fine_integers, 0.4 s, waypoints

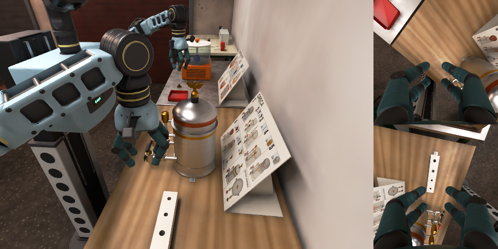R 361 -314 331, 0 0 -100, -99 -16 0, 36, tips 19 -26 131, 19 26 131, -19 26 131, -19 -26 131. L 361 317 332, 0 0 -100, 70 -71 0, 21, tips 19 19 131, 19 -19 131, -19 -18 131, -19 19 131. Base. Camera 492 -646 634, -9 83 -55, 100 10 -2
36051,-31390,33069,-23953,20301,46,3583,1865,-2595,13052,1857,2608,13085,-1857,2587,13114,-1857,-2554,13069,36106,31690,33204,29080,11856,-3,2144,1872,1862,13088,1857,-1901,13112,-1857,-1843,13106,-1857,1913,13070,0,0,0

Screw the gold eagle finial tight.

done
